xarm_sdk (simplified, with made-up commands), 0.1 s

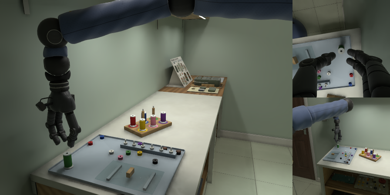R 930 -243 114, 0 0 -100, 97 -23 0, 33, tips 0 -28 177, 15 27 178, -15 27 178. Base. Camera 408 299 450, 36 -90 -26, -93 -37 -1
arm.set_servo_cartesian([930.1, -243.3, 114.3, 180.0, 0.0, 76.9])
arm.set_gripper_position(182)
arm.move_thumb(0.0, -28.2, 176.6)
arm.move_index(15.2, 26.8, 178.1)
arm.move_middle(-15.2, 27.0, 178.4)
base.move(0.0, 0.0, 0.0)

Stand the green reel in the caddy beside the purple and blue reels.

arm.set_servo_cartesian([929.3, -243.2, 98.2, 180.0, 0.0, 76.9])
arm.move_index(15.2, 26.9, 178.0)
arm.move_middle(-15.2, 26.2, 178.3)
